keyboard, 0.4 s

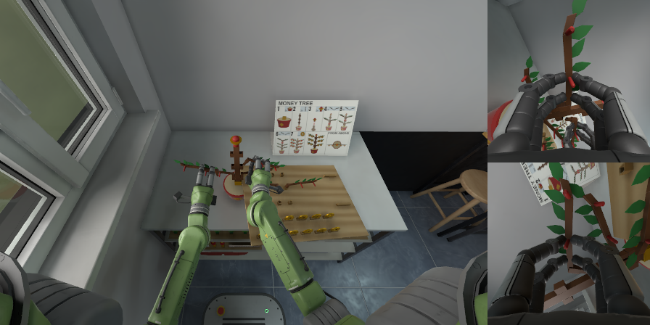R 57 639 496, 0 24 97, -35 91 -22, 4, tips 18 -10 146, 18 10 146, -18 11 146, -18 -8 146. L -139 610 439, 2 0 100, 29 -96 0, 4, tips 19 10 145, 18 -10 146, -18 -10 146, -18 10 145. Base. Head 0 52. Camera 881, 0 79 61, 100 0 0

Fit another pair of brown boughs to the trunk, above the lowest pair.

R> a3 r7 i2 l8 x4 L> x4
